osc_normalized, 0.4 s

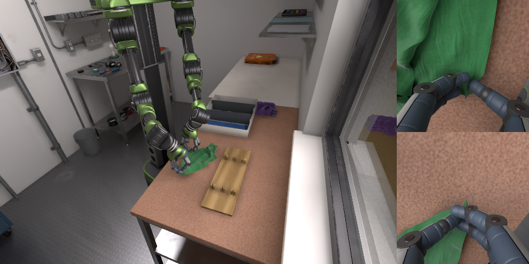R 593 -379 50, 0 1 -100, -64 -76 -1, 0, tips 0 -10 141, 12 -7 142, -12 -3 144. L 494 -201 16, 3 -1 -100, -87 -50 -2, 5, tips 0 18 144, 12 1 145, -12 -10 145. Base. Camera 1184 -817 768, -59 58 -57, 73 68 -6

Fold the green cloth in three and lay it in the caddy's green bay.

[0.000, 0.000, 0.000, 0.000, 0.000, 0.000, 0.99, 0.000, 0.000, 0.000, 0.000, 0.000, 0.000, 0.000, 0.000, 0.000, 0.000, 0.000, 0.000, 0.000, 0.000, 0.000, 1.00, 0.000, -0.093, -0.059, 0.000, 0.071, -0.052, 0.000, 0.074, -0.038, 0.000, 0.000, 0.000]
